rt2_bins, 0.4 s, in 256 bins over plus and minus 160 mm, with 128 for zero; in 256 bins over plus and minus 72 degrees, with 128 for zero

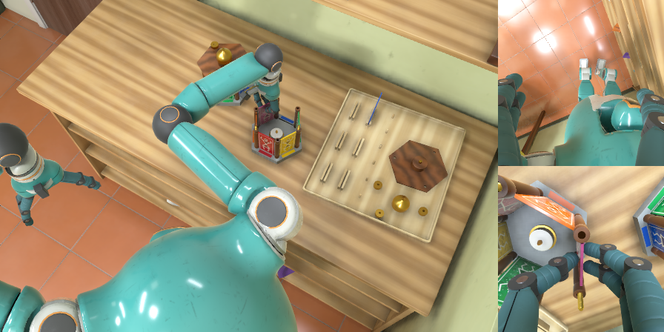R 455 -428 108, 7 0 -100, 99 10 6, 4, tips 0 -11 145, 12 11 147, -12 9 146. L 300 146 377, 0 0 -100, 0 -100 0, 126, tips 0 75 145, 12 -74 147, -12 -74 147. Base. Camera -225 -51 1257, 41 -19 -89, -47 -88 -3

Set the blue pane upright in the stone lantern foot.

0 128 128 128 128 128 128 228 128 127 128 128 130 128 128 130 129 128 128 128 128 128 128 0 128 128 128 128 128 128 128 128 128 128 128 128
